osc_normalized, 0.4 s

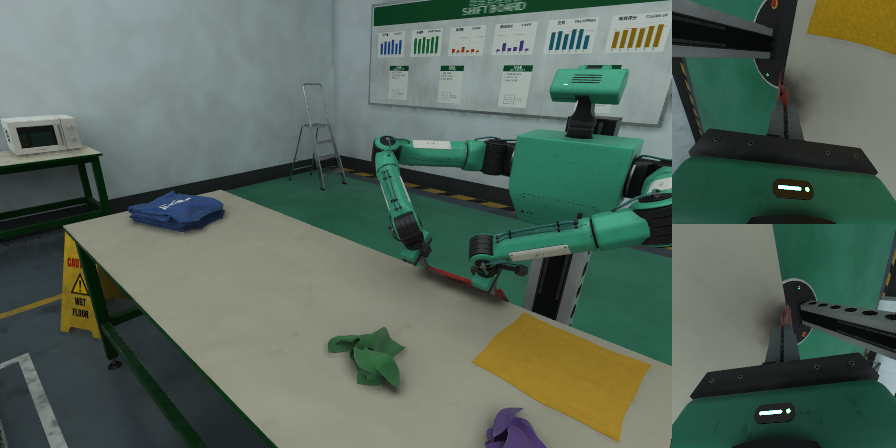R 446 -291 850, -57 1 -82, -82 1 57, 2. L 443 -54 845, -57 0 -82, 82 0 -57, 3. Base. Camera 1498 296 1459, -67 -64 -37, -69 72 0

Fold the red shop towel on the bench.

[0.268, -0.005, -0.051, 0.001, 0.061, 0.004, 1.00, 0.272, -0.001, -0.041, -0.002, 0.073, 0.000, 1.00, 0.000, 0.000, 0.000]
